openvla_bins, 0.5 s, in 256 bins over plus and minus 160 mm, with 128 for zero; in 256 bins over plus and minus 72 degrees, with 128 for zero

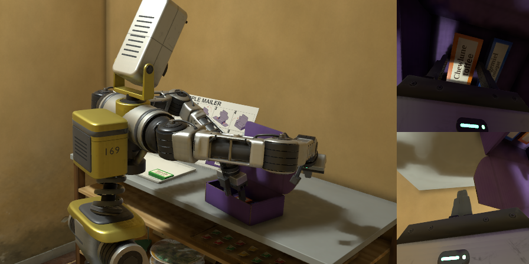R 361 137 1721, 22 46 86, -94 -14 32, 0. L 134 246 1878, 16 89 42, 61 25 -76, 65. Base. Camera 768, 5 -96 -28

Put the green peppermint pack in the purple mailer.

128 128 128 128 128 128 1 125 77 116 128 128 128 151 128 128 128
